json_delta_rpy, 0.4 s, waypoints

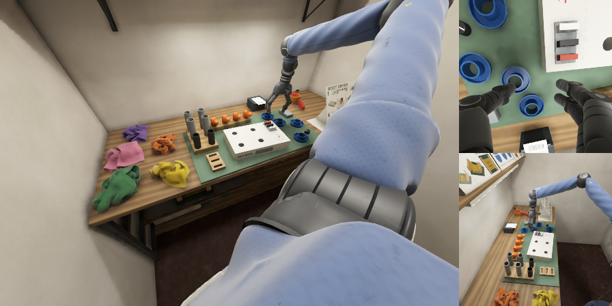R 526 -935 132, 3 8 -100, 59 80 8, 76, tips 0 -50 176, 15 49 178, -15 49 178. Base. Head -46 44. Camera 110 -69 629, 50 -51 -70, -72 -69 0

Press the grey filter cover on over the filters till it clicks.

{"arm": {"position": {"x": 6.4, "y": -160.8, "z": -37.6}, "rotation": {"roll": -4.0, "pitch": 1.4, "yaw": 13.5}, "thumb": {"thumb_x": 0.0, "thumb_y": -0.6, "thumb_z": 0.7}, "index": {"index_x": 0.0, "index_y": 0.1, "index_z": 0.1}, "middle": {"middle_x": 0.0, "middle_y": 0.1, "middle_z": 0.0}}, "base": {"forward": 0.0, "left": 0.1, "turn_left": 0.0}}
